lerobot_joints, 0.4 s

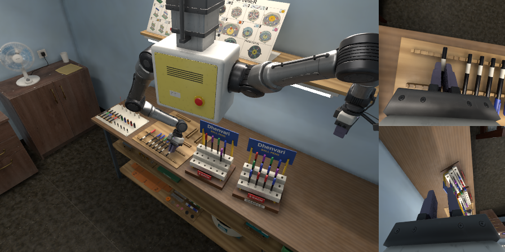R joints 38 137 -77 128 107 -48 -82, 130 -591 533, 0 0 -100, -94 33 0, 24. L joints 5 36 -69 88 46 -83 40, 123 231 53, -55 12 -83, 21 98 0, 8. Torso joints 654. Base. Camera -807 -414 1171, 68 37 -63, 48 -88 -1
{"right_j1.pos": 37.6, "right_j2.pos": 136.8, "right_j3.pos": -77.4, "right_j4.pos": 127.6, "right_j5.pos": 107.0, "right_j6.pos": -48.1, "right_j7.pos": -82.3, "right_grip.pos": 26, "left_j1.pos": 5.4, "left_j2.pos": 36.1, "left_j3.pos": -68.8, "left_j4.pos": 88.3, "left_j5.pos": 46.1, "left_j6.pos": -82.6, "left_j7.pos": 39.6, "left_grip.pos": 9, "t1.pos": 654.3, "forward.pos": 0.0, "left.pos": 0.0, "turn_left.pos": 0.0}

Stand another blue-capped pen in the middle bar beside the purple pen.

{"right_j1.pos": 37.6, "right_j2.pos": 136.7, "right_j3.pos": -77.4, "right_j4.pos": 127.6, "right_j5.pos": 106.9, "right_j6.pos": -48.1, "right_j7.pos": -82.2, "right_grip.pos": 26, "left_j1.pos": 1.8, "left_j2.pos": 40.7, "left_j3.pos": -70.8, "left_j4.pos": 105.9, "left_j5.pos": 32.9, "left_j6.pos": -79.6, "left_j7.pos": 51.6, "left_grip.pos": 6, "t1.pos": 654.5, "forward.pos": 0.0, "left.pos": 0.0, "turn_left.pos": 0.0}
